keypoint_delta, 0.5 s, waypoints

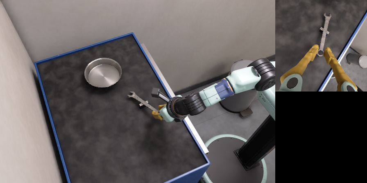R 76 841 465, -36 86 36, 70 0 71, 18. Camera 899, 0 84 55, 100 0 0

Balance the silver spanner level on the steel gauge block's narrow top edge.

R503514498504500503495500495
